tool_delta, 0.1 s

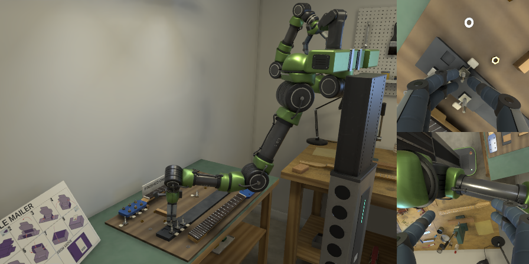R 624 25 1697, 10 98 -15, -72 17 67, 90, tips 0 -54 146, 12 53 147, -12 53 147. L -115 749 1237, -6 100 -7, -6 7 100, 12, tips 0 15 145, 12 -14 146, -12 -14 147. Base. Camera 1672, 0 27 96, 100 -1 0

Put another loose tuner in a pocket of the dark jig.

R500500500500500500501t500500500i500500500m500500500 L499504470500500499502t500501500i500499500m500499500 B500500500
